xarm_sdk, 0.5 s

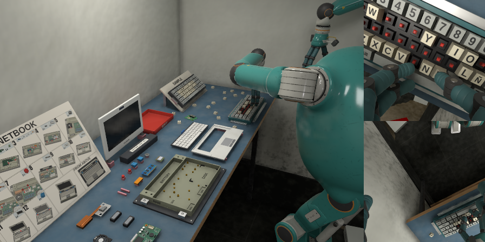R 290 -231 262, 0 0 -100, 0 100 0, 126, tips 0 -75 146, 12 74 147, -12 74 147. L 492 -68 49, -11 11 -99, 74 -65 -16, 24, tips 0 21 146, 12 -20 146, -12 -19 146. Base. Camera -483 1071 710, 72 -51 -46, -58 -81 -2
right.set_servo_cartesian([289.7, -231.0, 261.9, -180.0, -0.1, 180.0])
right.set_gripper_position(850)
right.move_thumb(0.0, -74.9, 145.6)
right.move_index(11.5, 73.6, 146.7)
right.move_middle(-11.5, 73.6, 146.7)
left.set_servo_cartesian([492.2, -68.0, 48.8, -171.0, -0.6, 48.8])
left.set_gripper_position(160)
left.move_thumb(0.0, 21.4, 146.2)
left.move_index(11.5, -19.9, 146.3)
left.move_middle(-11.5, -19.0, 146.4)
base.move(0.0, 0.0, 0.0)

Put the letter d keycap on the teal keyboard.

right.set_servo_cartesian([290.1, -230.9, 262.8, -180.0, 0.0, 180.0])
left.set_servo_cartesian([535.0, 16.1, 69.7, -174.3, -0.6, 46.1])
left.set_gripper_position(159)
left.move_thumb(0.0, 21.2, 145.6)
left.move_index(11.5, -20.5, 146.3)
left.move_middle(-11.5, -19.7, 146.1)
base.move(0.2, 0.0, 0.0)
